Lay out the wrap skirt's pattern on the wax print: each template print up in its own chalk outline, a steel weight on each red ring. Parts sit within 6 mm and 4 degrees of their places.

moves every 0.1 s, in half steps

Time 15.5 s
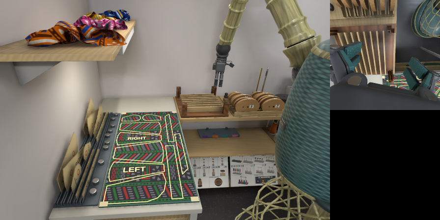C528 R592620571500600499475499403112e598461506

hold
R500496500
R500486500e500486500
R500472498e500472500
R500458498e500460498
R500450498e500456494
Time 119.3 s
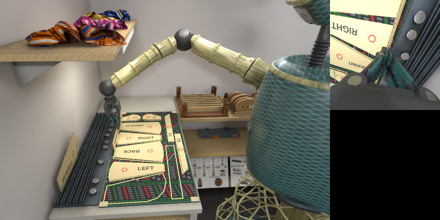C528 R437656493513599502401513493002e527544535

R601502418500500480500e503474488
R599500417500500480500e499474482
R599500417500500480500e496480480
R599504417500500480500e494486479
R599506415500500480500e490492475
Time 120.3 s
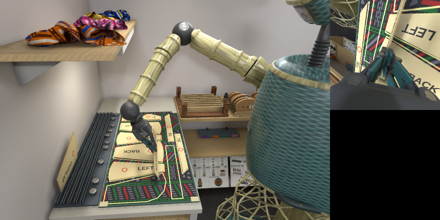C528 R492660450545589504411545493002e524536522

R594516421501500482500e477516464
R586516428501500484500e477520464
R566514445499500486500
R545510461499502490500
R524508480
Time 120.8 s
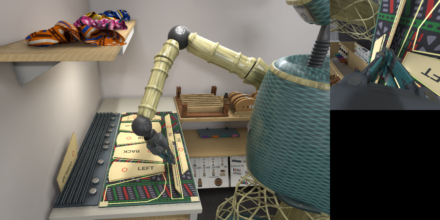C528 R512664434556583505418556493002e519539514

R507504492498500498500
hold
hold
R500500498
R500500498
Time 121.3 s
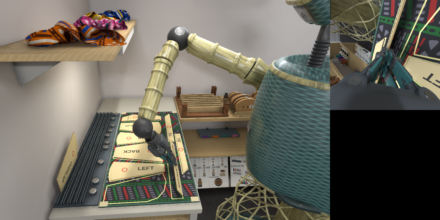C528 R512665433557582504418557493002e518540513

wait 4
R500500500
R500500502
hold
hold
hold
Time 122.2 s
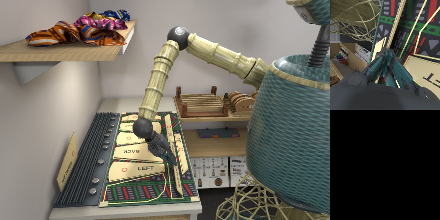C528 R512665433557582504418557493002e518540513

R502506500
R502512500
R502512500
R500506498500500500510
R500502498500500500509
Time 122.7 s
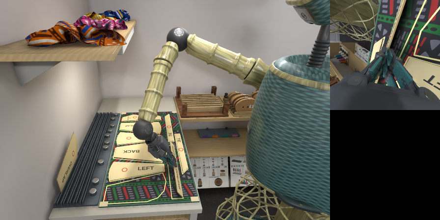C528 R513667433557582505418557493010e518541512

hold
hold
R500500500
R492502499e498508504
R484504499e496512502
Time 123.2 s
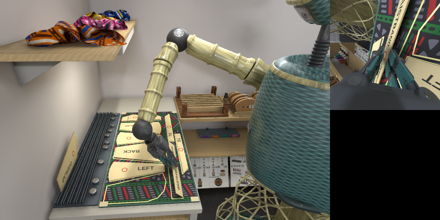C528 R511667433557582504418557493015e518542513

R482506499e496510498
R484508497e495508492
R482504497e496506496
R480500498e496506496
R478494498e498502498
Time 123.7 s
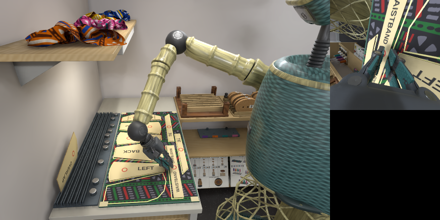C528 R506668432557582504418557493015e516544512

R478488498e500498498
R484482499e502492498
R488478499e504488500
R492482499500498502500e504490500
R494490500500496502503
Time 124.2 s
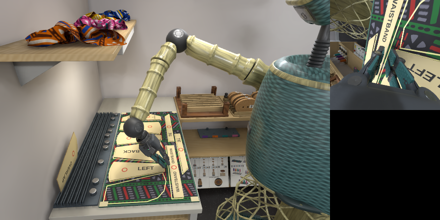C528 R503664432556583505418556492015e517542511

R486490497500486502500
R472484496500474504500
R458480493500462506500e491490461
R446478492499452508500e489492455
R440478493497444508500e490492453
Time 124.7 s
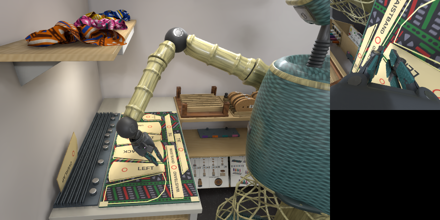C528 R492659431548585521422552465018e515540504

R438478493497442508500e491494457
R438476493495442508500
R438476491495442508500
R438476493493442508500e500486474
R438476493493442508500e501492486
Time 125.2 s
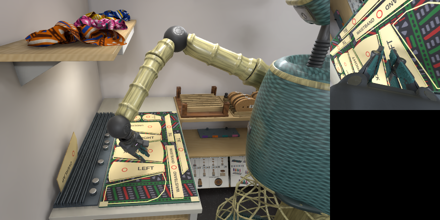C528 R475653429527589537449545427018e514538494

R438476495493442508500e503490492
R438478497494442506500e502492496
R438478495492442503500e504494506
R438478497490440503500e503496510
R436478499490440503500e505496516
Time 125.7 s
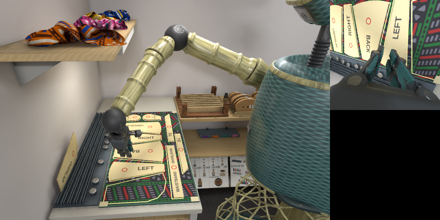C528 R458647428503593537494537407018e515536494

R438478499492442501500e503502518
R438478497492442499500e502506522
R438478497490442499500e502508524
R436478499490442499500e502512528
R436478499490442497500e500518528
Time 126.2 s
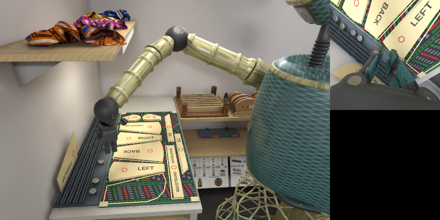C528 R441641427487595527543530415018e515538500

R436482499492442497500e498522524
R436486499492442497500e496528522
R434492499492442495500e493536517
R434496499492442493500e489542511
R434502501494442494500e488544505
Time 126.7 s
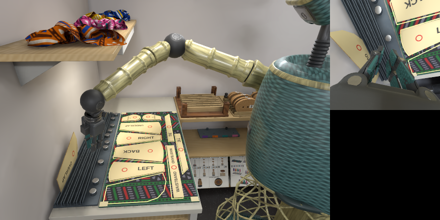C528 R424638427482598512583521448018e513547504

R434502499494442494500e486546497
R434500499496442494500e485550489
R434500495496444494500
R434500497496450494500
R434502497498456496500
